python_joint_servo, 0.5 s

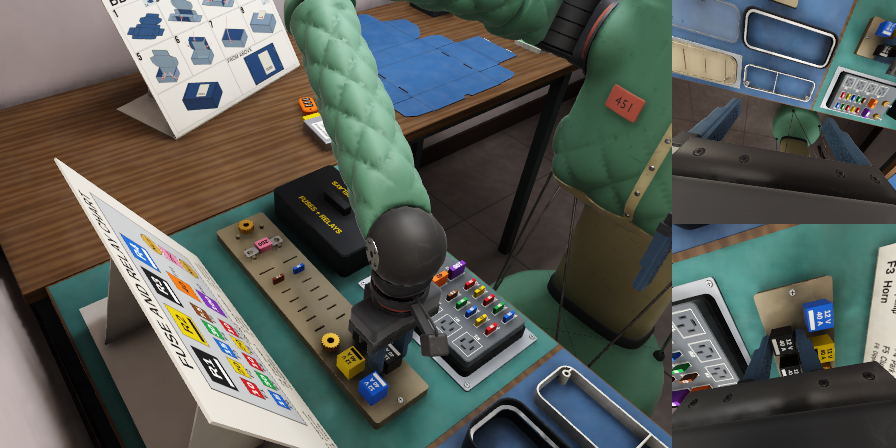R joints 112 21 -119 100 -72 67 -18, 751 28 38, 0 0 -100, 100 -2 0, 32. L joints 116 60 -92 120 -69 101 -118, 615 283 279, 0 0 -100, 0 -100 0, 110. Torso joints 465. Camera 1098 324 686, -47 -57 -68, -79 61 3
right.servo_j([1.963, 0.358, -2.070, 1.751, -1.256, 1.174, -0.310])
right.gripper.move(0.032)
left.servo_j([2.025, 1.048, -1.607, 2.092, -1.200, 1.763, -2.065])
left.gripper.move(0.110)
torso.move(0.465)

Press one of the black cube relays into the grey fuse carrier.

right.servo_j([1.968, 0.360, -2.066, 1.752, -1.250, 1.182, -0.312])
right.gripper.move(0.018)
